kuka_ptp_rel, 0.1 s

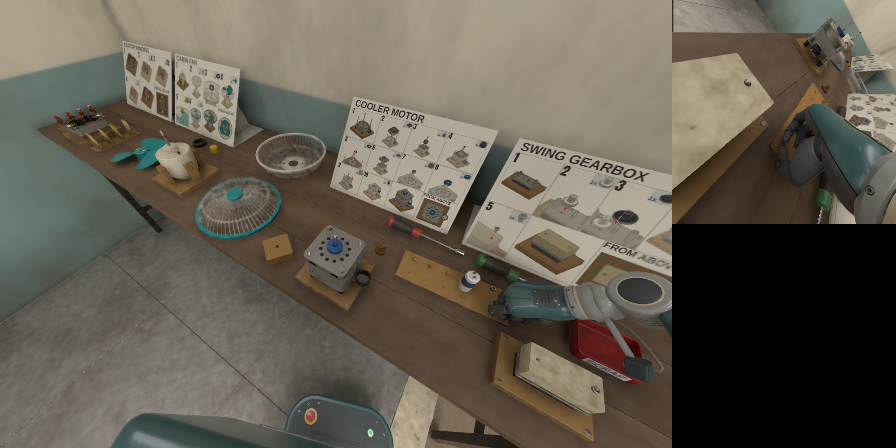R joints 68 89 -93 106 124 -52 -92, 390 -329 11, 14 1 -99, 8 100 2, 0, tips 17 34 107, 19 55 108, 6 44 66, -10 41 58, -21 40 53. Torso joints 645. Base. Camera 128 10 563, 63 14 -76, 20 -98 0

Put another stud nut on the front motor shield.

PTP_REL {A1 0.42, A2 0.47, A3 0.62, A4 0.47, A5 -0.15, A6 -0.82, A7 0.71}
GRIP(0.0)
